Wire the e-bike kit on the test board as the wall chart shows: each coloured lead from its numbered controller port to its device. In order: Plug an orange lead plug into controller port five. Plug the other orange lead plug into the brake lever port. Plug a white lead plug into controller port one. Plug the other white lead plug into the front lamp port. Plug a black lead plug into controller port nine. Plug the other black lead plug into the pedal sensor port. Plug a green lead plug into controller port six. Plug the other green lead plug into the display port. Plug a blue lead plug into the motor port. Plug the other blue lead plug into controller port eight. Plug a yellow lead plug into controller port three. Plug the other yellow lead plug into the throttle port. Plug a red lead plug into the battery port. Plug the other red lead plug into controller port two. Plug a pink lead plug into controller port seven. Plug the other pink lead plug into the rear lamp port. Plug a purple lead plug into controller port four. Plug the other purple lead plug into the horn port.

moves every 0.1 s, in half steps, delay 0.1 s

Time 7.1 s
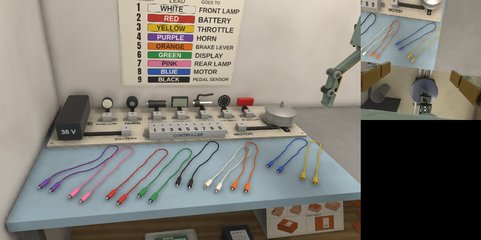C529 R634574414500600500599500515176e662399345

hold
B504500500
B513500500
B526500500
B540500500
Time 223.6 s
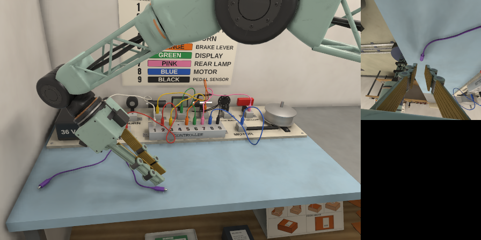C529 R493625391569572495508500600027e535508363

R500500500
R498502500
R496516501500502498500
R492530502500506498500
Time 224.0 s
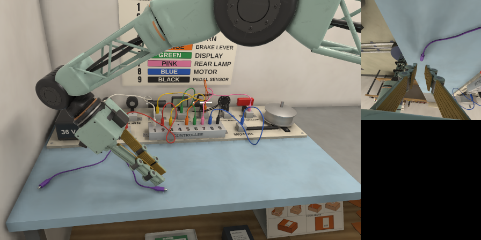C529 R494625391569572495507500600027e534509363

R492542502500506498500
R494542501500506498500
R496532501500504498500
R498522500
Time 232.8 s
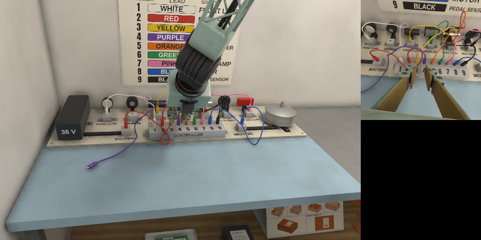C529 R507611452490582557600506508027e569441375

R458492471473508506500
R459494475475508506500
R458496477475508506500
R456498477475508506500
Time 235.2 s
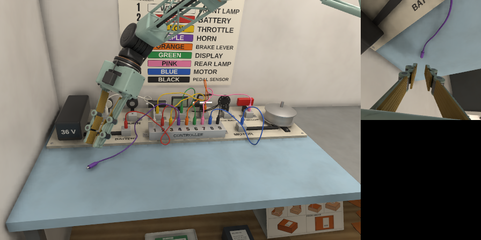C529 R443618418464576446585502447027e558496404

R498536500476508512500
R500522502485506507500
hold
hold
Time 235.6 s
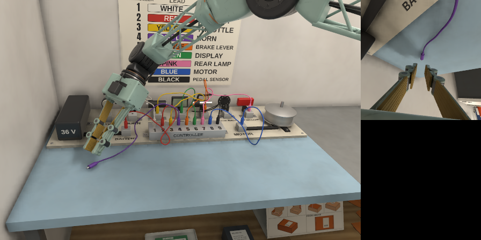C529 R443623418459568440582499443027e559504408

R500500500
hold
hold
R500516500
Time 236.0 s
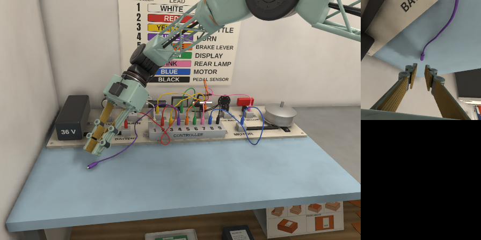C529 R443624418458568439582500443027e559504409

R500534498
R500550498
R500548498
R500536500
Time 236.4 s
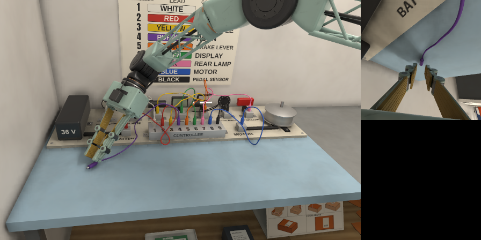C529 R443632418459568439582499443027e558511409

R500522500
hold
hold
hold
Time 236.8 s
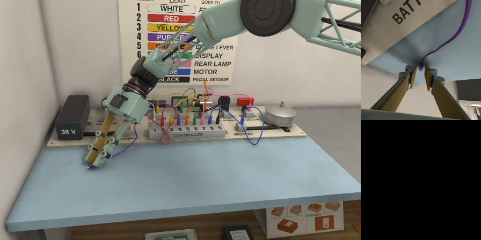C529 R443634418458568439582500443027e558513410

R500502500500500500490
R500502500500500500490
R500502500500500500490
R500502500500500500483
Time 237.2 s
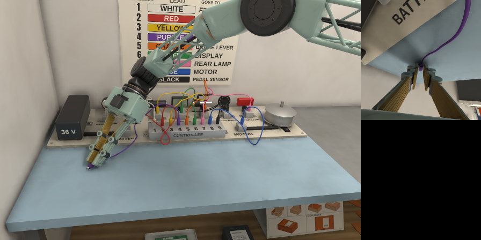C529 R443634418458568439582500443016e558513410

hold
hold
hold
hold
R500486498502500500500
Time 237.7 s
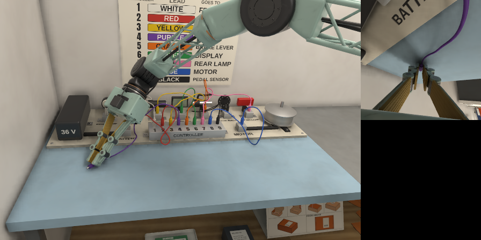C529 R443635418458567439582500443011e558513410

R498470499506498499500
R498442499518494496500
R500424498531490491500
R500406500539488489500
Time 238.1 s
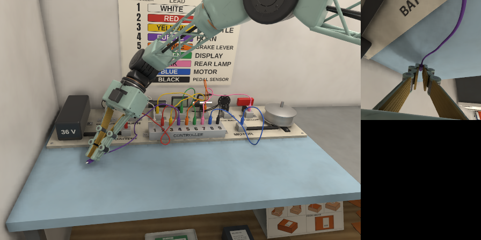C529 R443625417460573445584505446011e558500406

R502400510542486488500
R505402523542486486500
R509404539542486486500
R513414557540486489500
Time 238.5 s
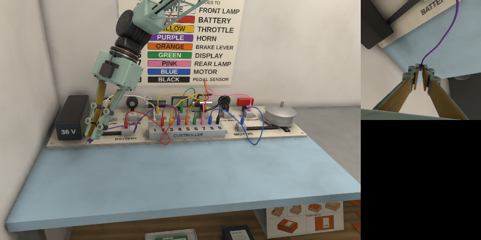C529 R444608420468587462588512454011e558482398

R516422570540486489500
R521432581540488489500
R522438587542488488500
R524448593543488490500
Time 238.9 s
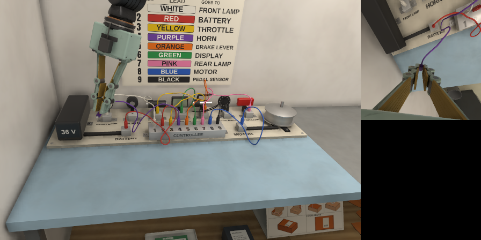C529 R447592435477596483593516467011e560469392

R524460595542488488500
R527474598543488490500
R528484602545488490500
R528494602545488490500
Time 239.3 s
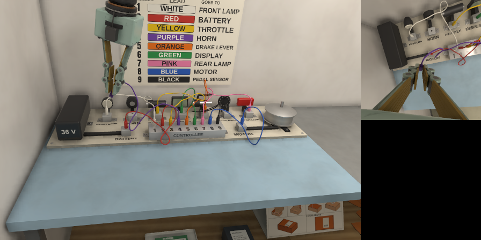C529 R453585454483598507596518481011e562464390

R528504602545490490500
R527514598545490490500
R526522595545488492500
R522540579545488492500
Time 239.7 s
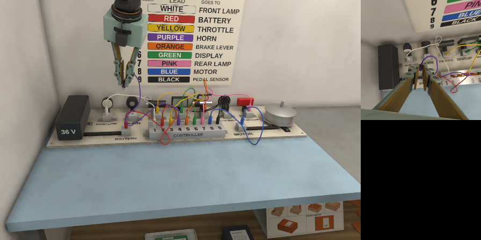C529 R459586474488594532599515493011e562463390

R516558562545488492500
R510566537543490492500
R504566518539490493500
R503564505537490491500
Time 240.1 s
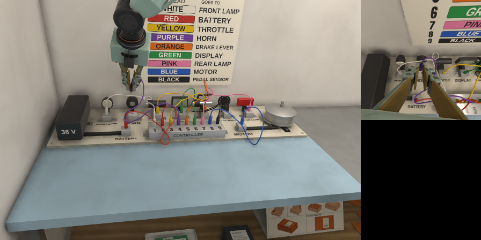C529 R462597486489583555599510505011e560466389

R502566500537490491500
R499564496536490494500
R497564497528492496500
R498562499519494496500
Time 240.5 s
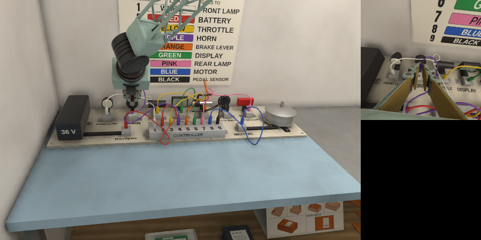C529 R462612486488568573599502514011e552477383

R500550498
R500530498
R502514500
hold
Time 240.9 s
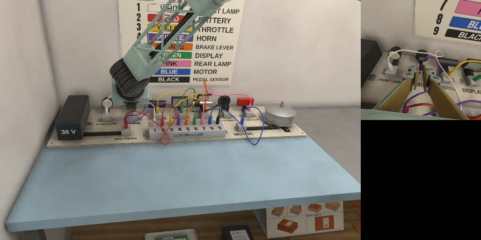C529 R462619485488564576599500516011e549484383

hold
hold
R500504500502500500500
R500508500
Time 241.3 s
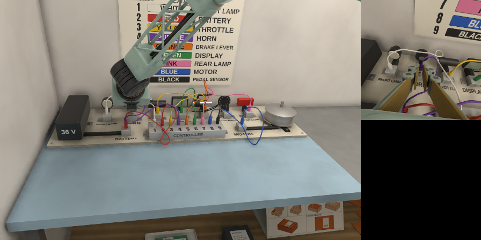C529 R462619485488565575599500516011e549484383

R498514500502500501500
R500514500502500501500
R500516500
R500518500
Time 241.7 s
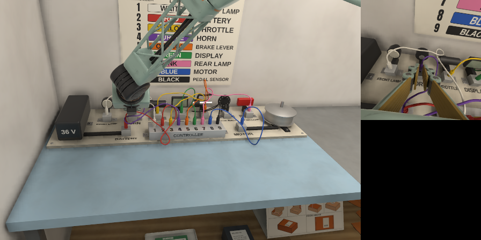C529 R462622485488563577599500516011e548486383

R500524500
R500530500
hold
hold
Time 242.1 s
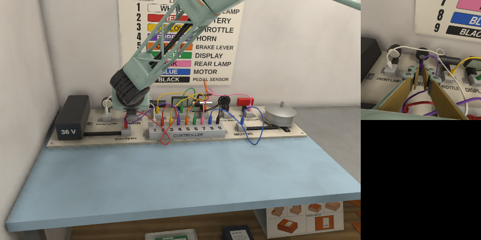C529 R462623485488561578599500515012e547488382

R502516500
R502508501
hold
hold
